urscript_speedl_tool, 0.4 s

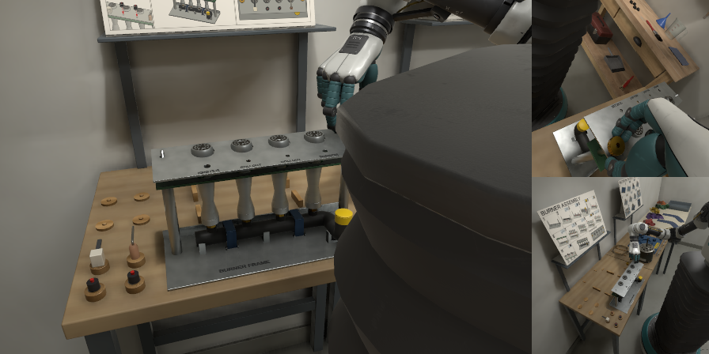R 134 198 602, 0 100 1, -69 1 -72, 28, tips 15 25 124, 23 68 125, 6 68 126, -10 41 64, -22 39 58. Base. Camera 393, -1 44 90, 100 2 0

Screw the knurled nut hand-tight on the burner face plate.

speedl(in_tool([-0.004, 0.002, 0.000, -0.01, 0.00, 0.44]), a=5)
rq_move(240)
set_thumb([0.000, 0.012, -0.002])
set_index([0.000, -0.006, 0.000])
set_middle([0.000, -0.010, -0.002])
set_ring([0.000, 0.000, 0.000])
set_little([0.000, 0.000, 0.000])
set_base([0.000, 0.000, 0.000])
